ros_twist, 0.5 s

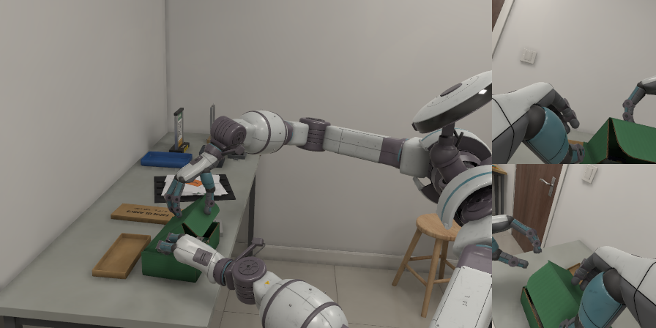R 862 24 171, -2 15 -99, 87 50 6, 68, tips 22 14 153, 30 102 155, 6 102 155. L 861 197 129, 55 -71 -43, -78 -27 -56, 30, tips 21 -33 153, 30 -84 155, 6 -84 154. Base. Camera 555 1344 764, 11 -94 -32, -99 -13 3

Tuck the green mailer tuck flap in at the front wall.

right_twist: {linear: {x: -0.002, y: 0.000, z: -0.002}, angular: {x: 0.01, y: -0.03, z: 0.00}}
right_gripper: {position: 0.067}
right_thumb: {thumb_x: 0.000, thumb_y: 0.000, thumb_z: 0.000}
right_index: {index_x: 0.000, index_y: 0.000, index_z: 0.000}
right_middle: {middle_x: 0.000, middle_y: 0.000, middle_z: 0.000}
left_twist: {linear: {x: 0.043, y: -0.004, z: -0.005}, angular: {x: 0.36, y: -0.02, z: -0.31}}
left_gripper: {position: 0.050}
left_thumb: {thumb_x: -0.001, thumb_y: 0.016, thumb_z: 0.000}
left_index: {index_x: 0.000, index_y: -0.020, index_z: 0.000}
left_middle: {middle_x: 0.000, middle_y: -0.019, middle_z: 0.000}
cmd_vel: {linear: {x: 0.000, y: 0.000}, angular: {z: 0.000}}
